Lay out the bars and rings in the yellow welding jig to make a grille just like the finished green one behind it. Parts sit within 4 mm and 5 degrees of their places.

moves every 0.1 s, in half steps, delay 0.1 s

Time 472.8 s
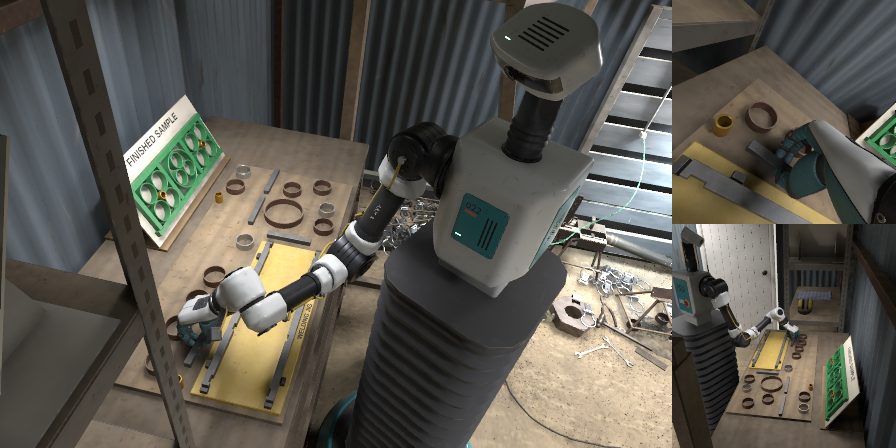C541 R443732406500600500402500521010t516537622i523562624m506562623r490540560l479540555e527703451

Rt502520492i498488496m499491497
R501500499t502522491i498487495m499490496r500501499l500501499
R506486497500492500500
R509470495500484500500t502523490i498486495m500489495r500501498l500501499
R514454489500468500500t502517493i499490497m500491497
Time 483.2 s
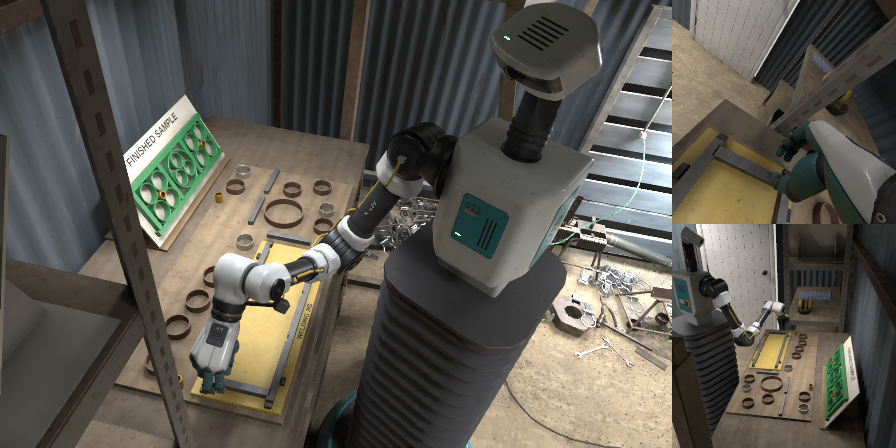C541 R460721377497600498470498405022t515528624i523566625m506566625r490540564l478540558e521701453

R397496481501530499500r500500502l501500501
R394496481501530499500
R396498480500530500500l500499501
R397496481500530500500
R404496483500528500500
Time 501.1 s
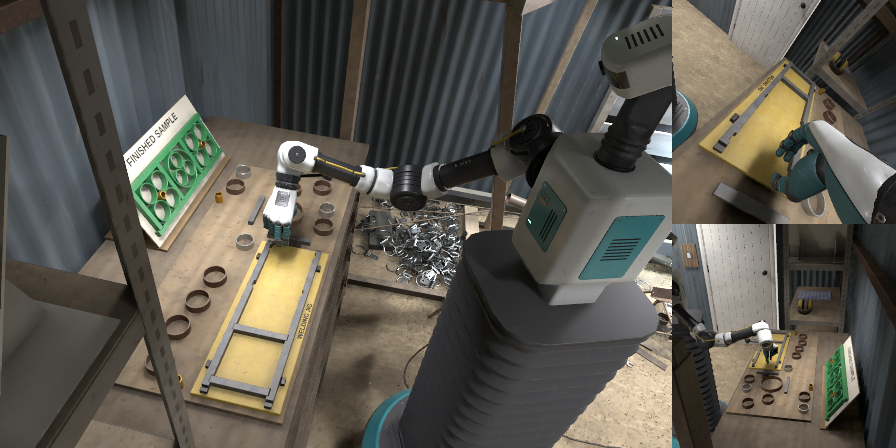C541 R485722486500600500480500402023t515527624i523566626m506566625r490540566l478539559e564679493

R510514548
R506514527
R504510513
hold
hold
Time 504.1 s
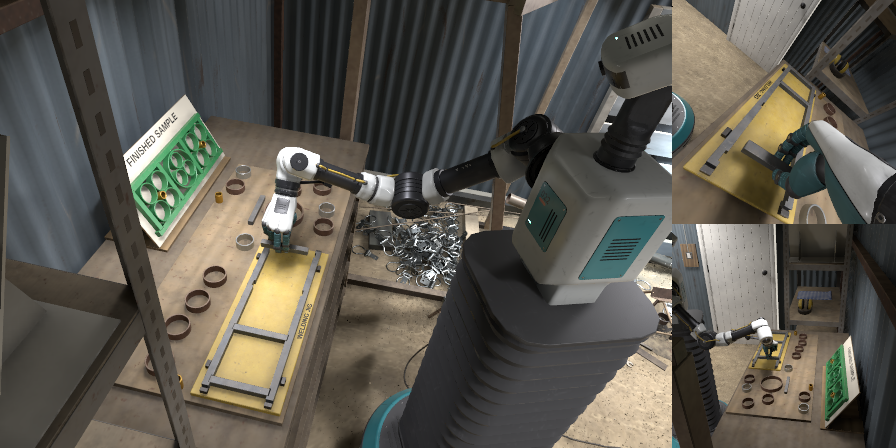C541 R485721473500600500480500402010t515533624i524558626m506559625r490541557l479540552e564682488

R493494394t501517494m499492496l500501499
R497494404t501516495i498491497r500501499
R497496421t501515495m499493497r499501499
R498504439i499492497
R500508459
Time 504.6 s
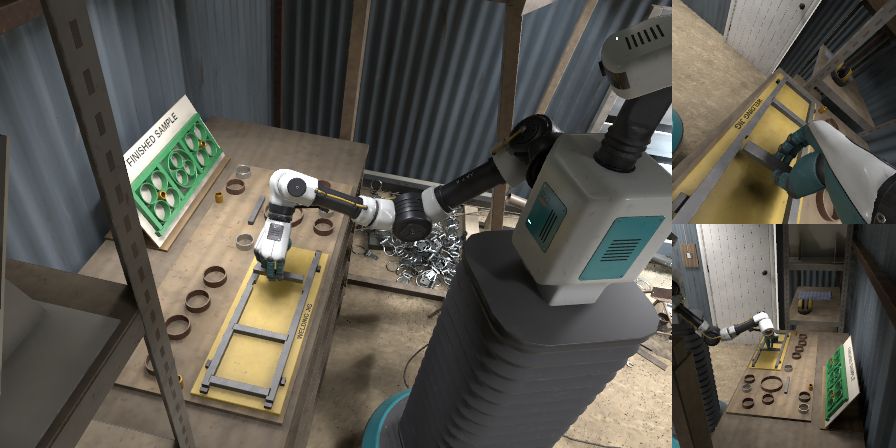C541 R483721449500600500480500402011t515532624i523558626m506559625r490542556l478542551e563686470

R501508477
R502504490t501516495i498491497
hold
Rm499492497
hold
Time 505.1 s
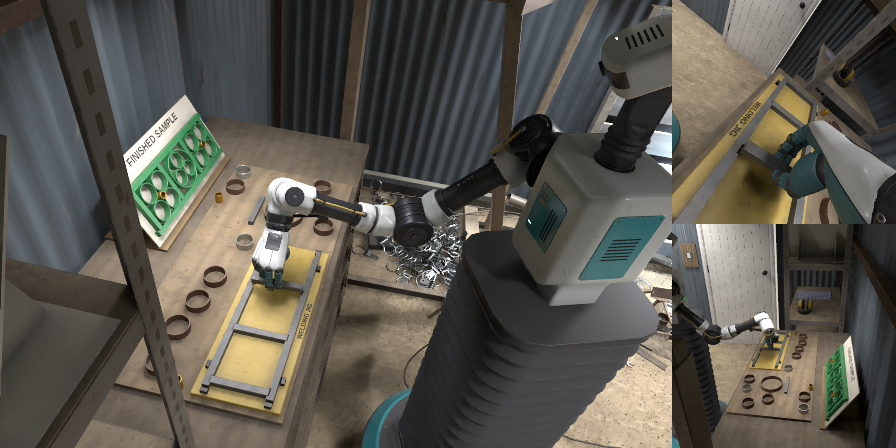C541 R483724445500600500480500402011t515532624i523558626m506559625r489543556l478542551e563686466

hold
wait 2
Rt501515496
hold
Rt501514496i499492497m500493497
Rm500494497
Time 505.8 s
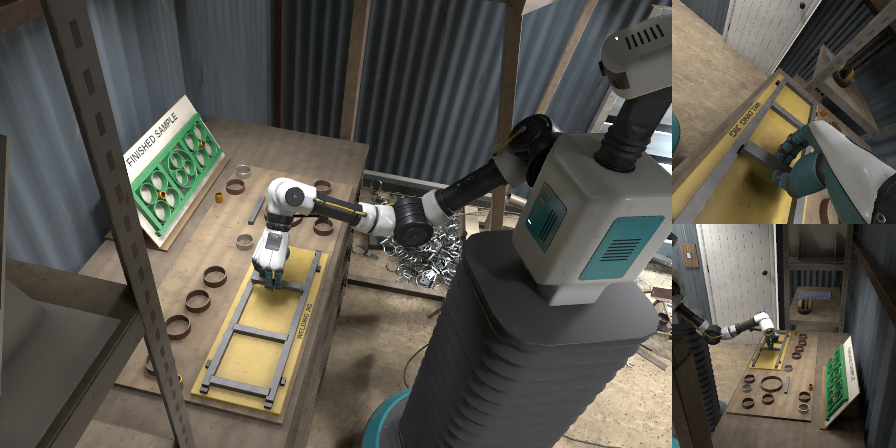C541 R483724445500600500480500402011t515532625i523558626m506558626r489543556l478542551e563686466

Rt501513496i499493497
R504496499497500500500t501512496m500495497
R504496499493502501500i499494498
R504500499494504503500t501514496i499493498m500494497
R503504497t502517495i499492498m500493497
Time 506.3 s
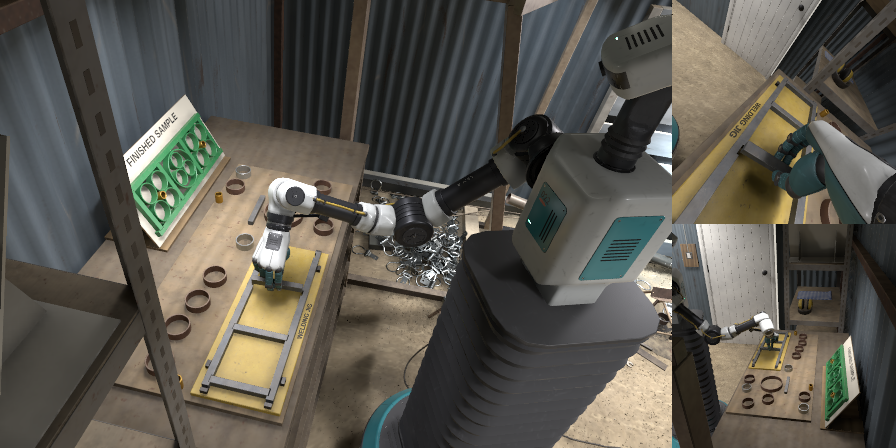C541 R483724445499600498480498402011t515532624i523558625m506559625r489543556l478542551e563686467

R503508497t502519493i498490496m499492496
R501506499t502518494
R503504500t502516495i498491497
R503500503i499491497m500492497
R503498506t502518494
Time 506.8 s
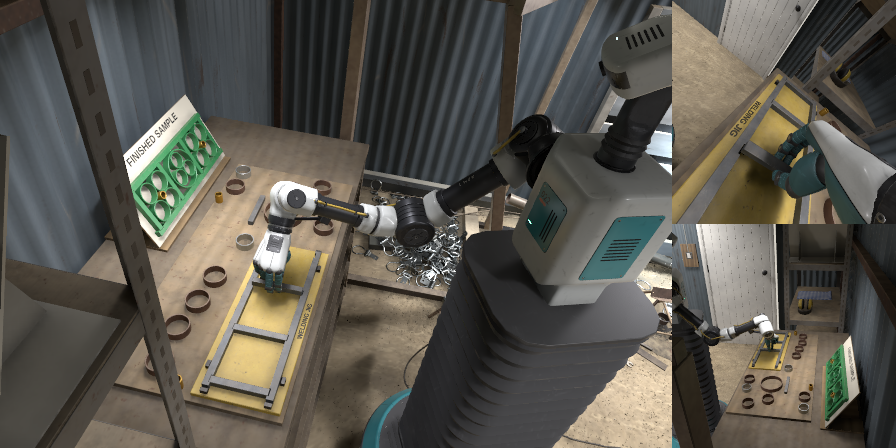C541 R483726445499600496478496402011t515532624i523558625m506558625r489543556l478542551e564687467

R504500507500500500500
R504496504
R507496502t501516495
R507496499t501514495
R507498496t501514496
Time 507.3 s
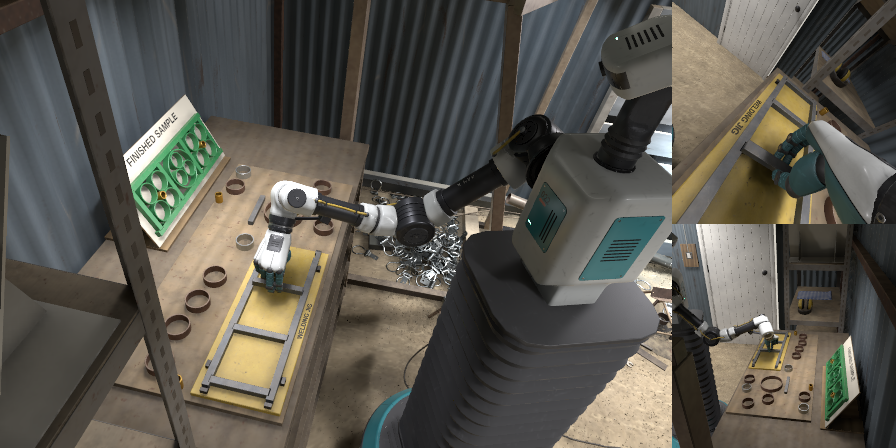C541 R483726446498600496478496402011t515533624i524558626m507559626r489543556l478542551e565687468

R506498495t501513496i498491497m499493497
R503500494
R502502496i498492497
R501506499
R500506500
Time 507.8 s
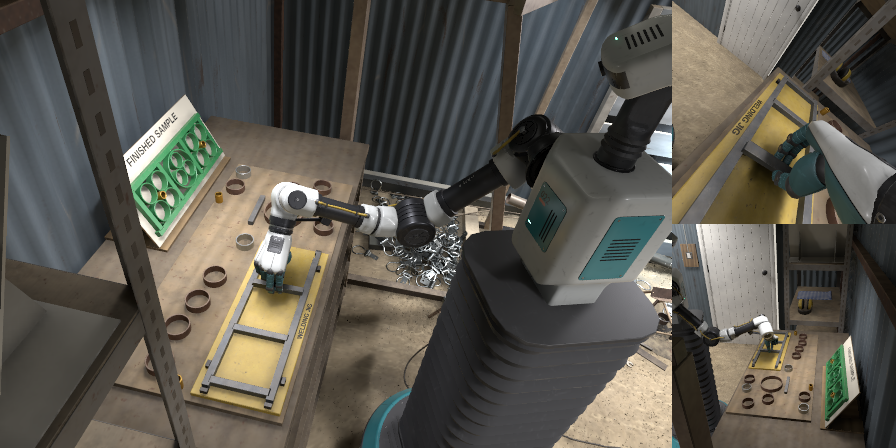C541 R484727445499600496478496402011t515532624i523558626m506559626r489543556l478542551e565688467

R500506500
R501504499
hold
hold
hold
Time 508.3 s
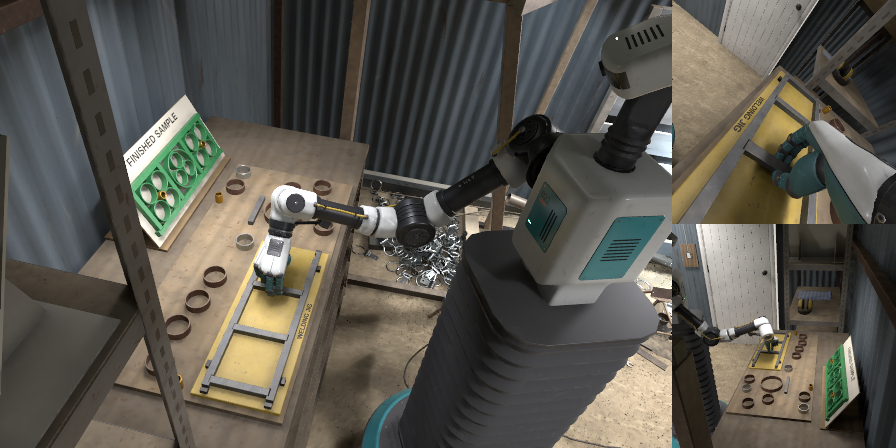C541 R483730446499600496478496402011t515532624i523558626m506559626r489543556l478542551e565687467

Rt501507498i500496498m500496498
R503494500t501500500i500499500m500499500
Rt500498500i500502500m500502500
R503492500t500496500i500504500m500504500
R503490500t500495500i500507500m500507500r500499502l500499501
R501484499t500497500i500506500m500505500r501497503l501497503
R501472499t500500499r500498506l501498505
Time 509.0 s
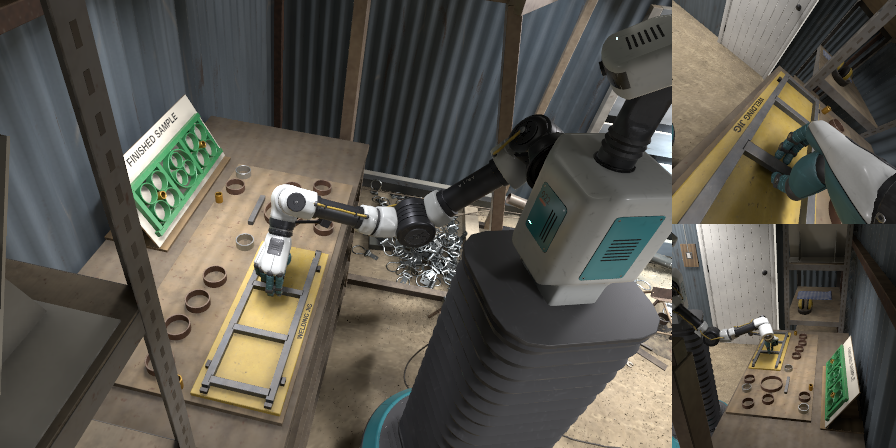C541 R483729446498600496478496402019t515528625i524562626m506563626r490542556l478541551e565687467

R501458499t500501500i500501500r500499504
R503454497t500501500r500500503l500500502
R503456497r500500502l500501503
R503466497r500500502
Rr500500502
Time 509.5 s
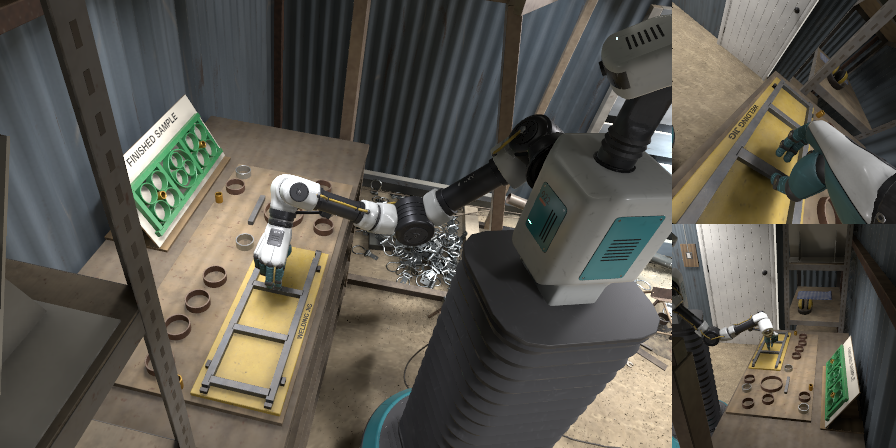C541 R483721446498600496478496402023t515528624i524566626m506566626r490540562l478539556e564687468

Rr500500502l500500502
Rr500500502
Rr500500502
Rl501499500
Rt500496501i500505501m500502500r500500502
Rt500484502i500518502m500512501r500499514l501498505
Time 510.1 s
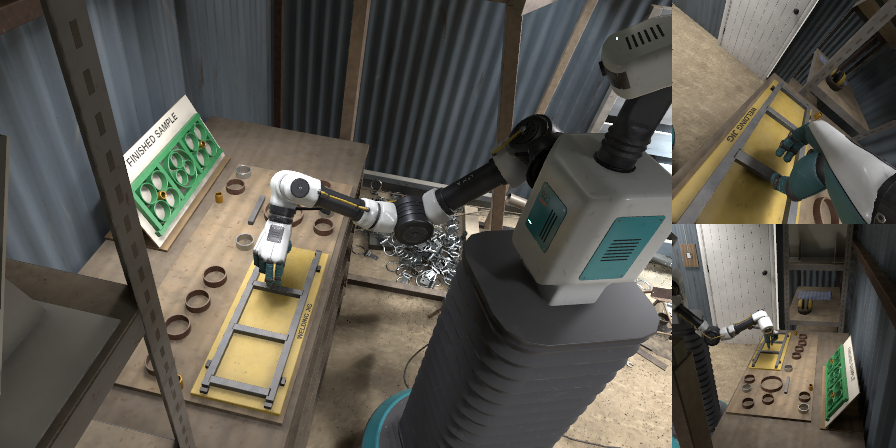C541 R483719446499600496478496402023t515528624i524566626m506566626r490540566l479539559e564686468

Rt500470501i499530501m499527502r498511539l501500525
Rt500468498i497530498m498532500r495544553l497523546
Rt500474496i497520497m498523499r496565540l491557540
Rt500486497i498512497m499517498r499550518l492560520
Rr502527501l495542499
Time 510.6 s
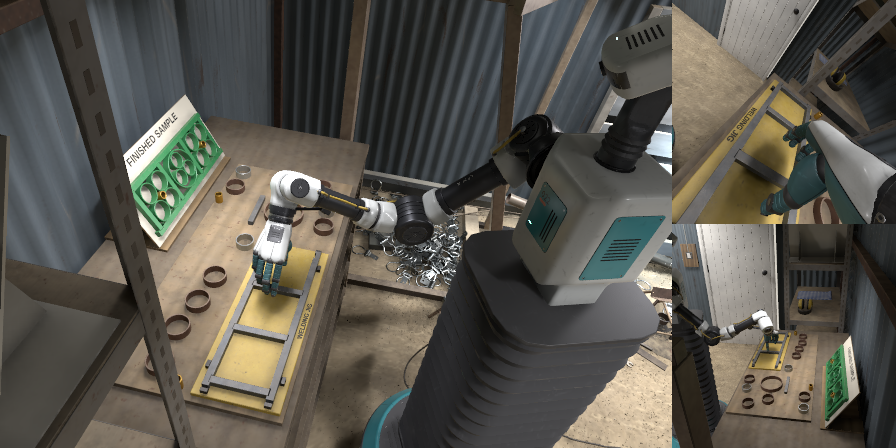C541 R483719446499600496478496402094t515491624i521602625m504599626r486589623l474574609e564686468

Rr502511498l500518493
Rt500501500i500499500m500500499r501504499l501505497
R503496503500504500500t500512501i500488501m500488499r500490499l501489504
R504496507499510501500t500516501i500488501
R505496517496522501500t500515501i500490500m500488500r500489500l500488503
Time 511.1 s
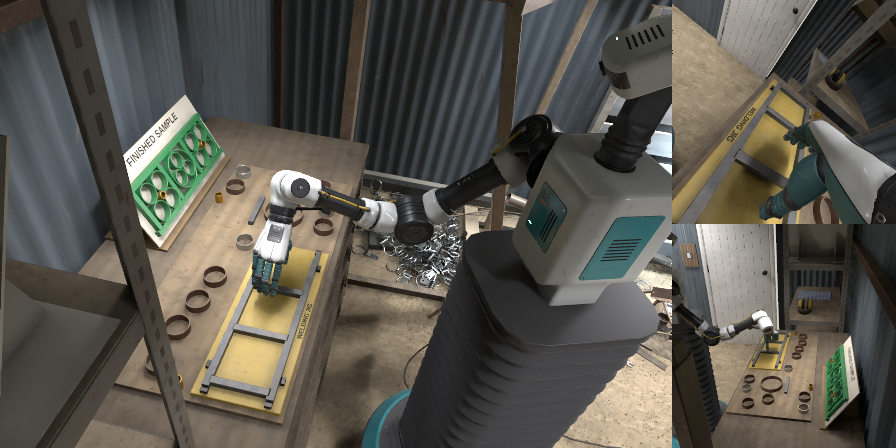C541 R483719446498600496477496403089t515494624i521598626m504600625r488598622l473593608e564686468

R508496526496530501500t500513500i500491499m500488500r500488500l500490500
R510498540496536501500t500514500i500489500m500488500r500488500
R511498553496538501500t500513500i500489500m500488500r500488500
R514498564494540503500t500512500i500488500m500488500r500488500l499493499
R513496570496540504500t500510500i500488500m500488500r500488500l499489500
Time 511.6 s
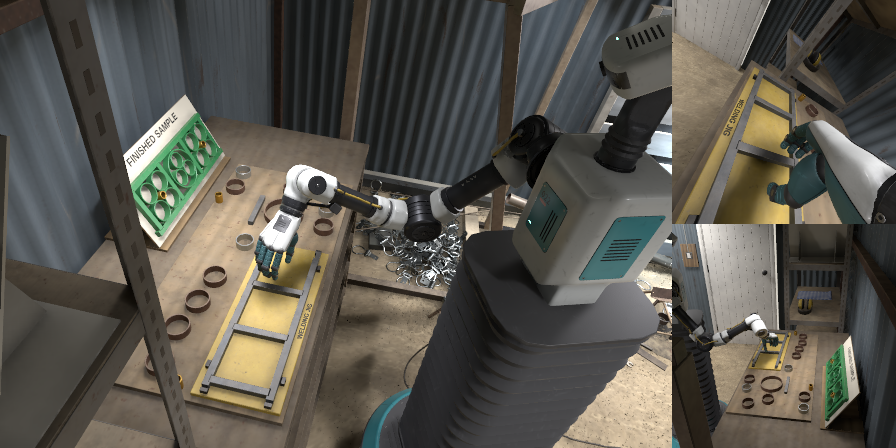C541 R485719455496600493451492413050t515516624i521582626m504581625r488580622l473579609e572691476

R515498571497538503500t500509500i500488500m500488500r500488500l500488500
R515496571497538503500t500509500i500488500m500488500r500489500l500495500
R516498573496538504500t500499500i500499500m499500500r500496500
R516498573496538504500t501509498i500495499m500498499r500496500l500498500
R516498573497540503500t500504500i501496500m500496500
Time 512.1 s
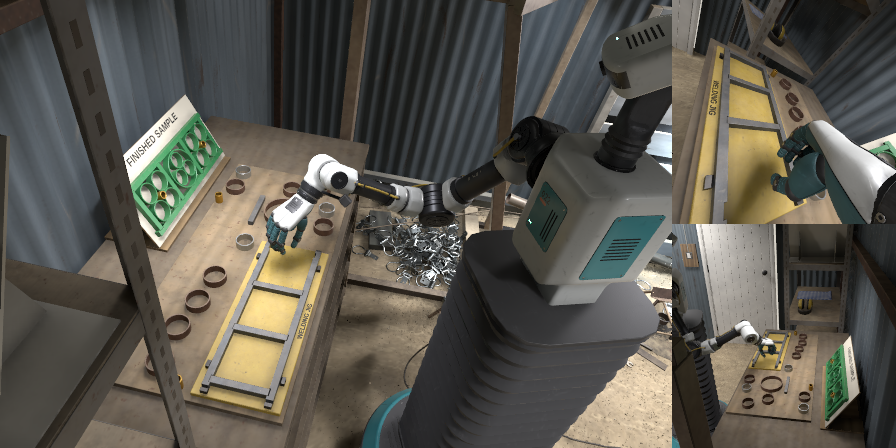C541 R488719474490599492426487434027t515526624i521568626m504568625r488565622l472568609e584694493

R515496571498540504500t500504500m500495500
R515496571498538504500t500501501m500496501
R515498571497538506500t501509498i499495499m500498500
R513498570497538506500t502519494i499490497m500496498
R513498570500538506500t500499500i500501500m500499500
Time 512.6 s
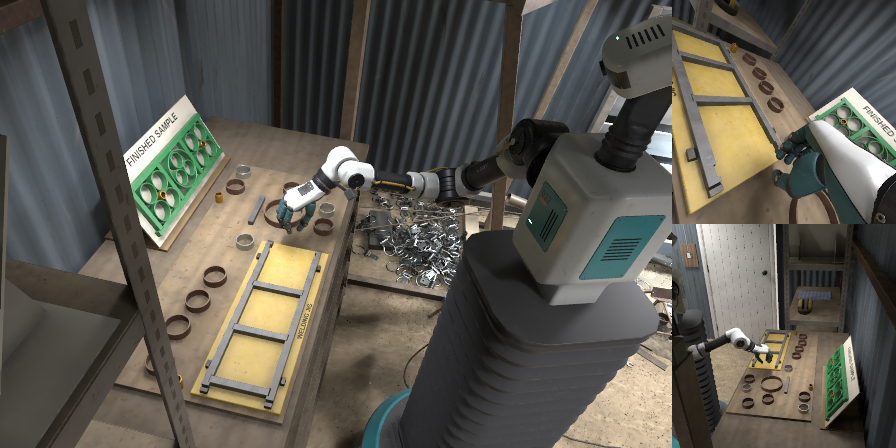C541 R491719492484599493409483463011t516535623i521561625m504563625r488563622l472565609e597690509

R513498570500538506500i500504501
R513498570500538506500m500502501
R514498564498538504500
R511498558501540504500
R508502547501538504500
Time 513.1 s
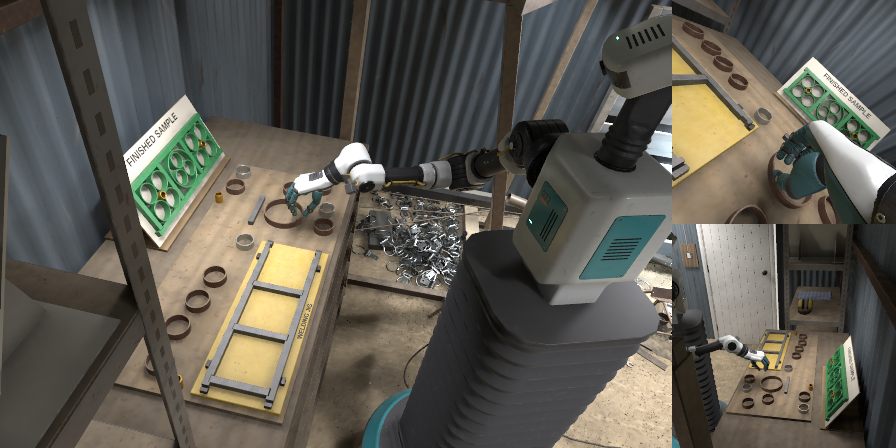C541 R494719509479598498402479494015t515532624i521562625m504563625r488563622l472565609e607684520

R506506538501536504500
R506514530501530504500
R505522523500522503500
R504522513501512501500
R501516507
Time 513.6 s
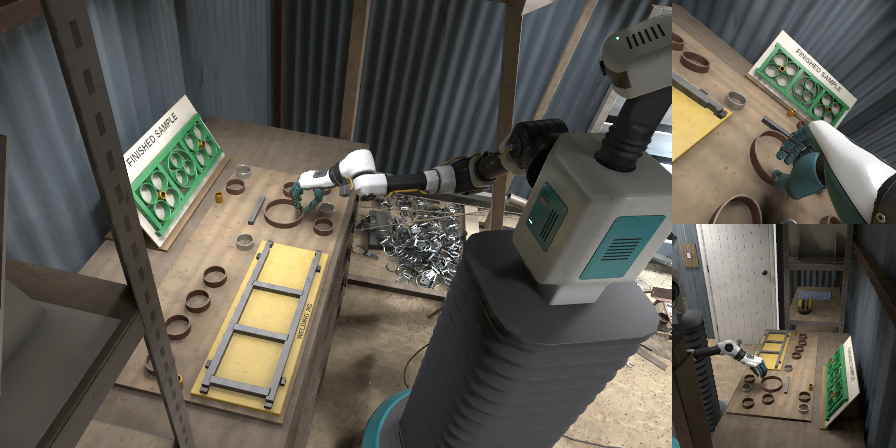C541 R495722518476597504405476518016t515532624i521562625m504563625r488563622l472565609e610686518

R501508501
hold
hold
hold
R500498497
R499504499
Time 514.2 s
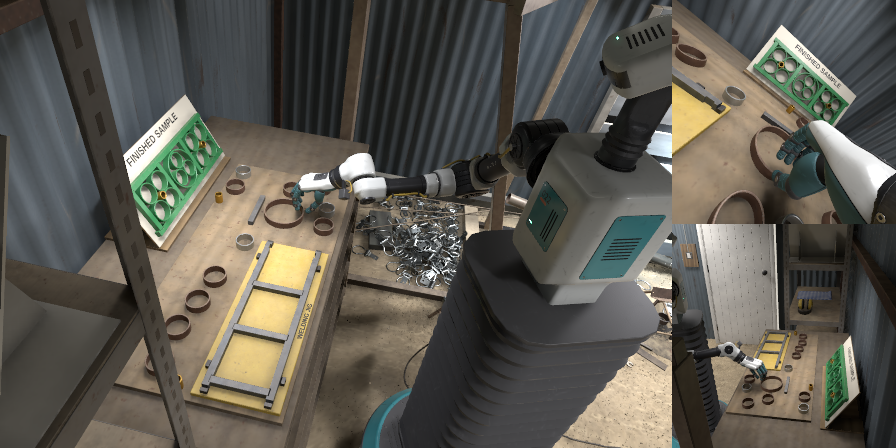C541 R496724519476597505405476519016t515532624i521562625m504563625r488563622l472565609e611687517

R499514499
R499530499
R500536497500502500500
R500530497
R500514497500500500500t500504500i500495500m500495500r500495500l500495500
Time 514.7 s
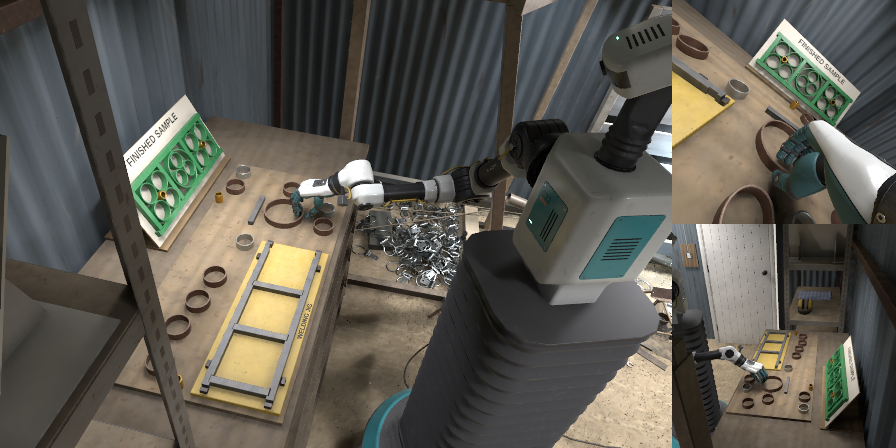C541 R495730519476597505405476520016t515532624i521562625m504563625r488563622l472565609e611690514

R500504497
R501502499t500504500i500494500m500495500r500495500l500494500
Rt500504500i500494500m500495500r500500499l500494500
Ri500494500m500495500l500494500
Rt500504500i500494500m500495500l501494500
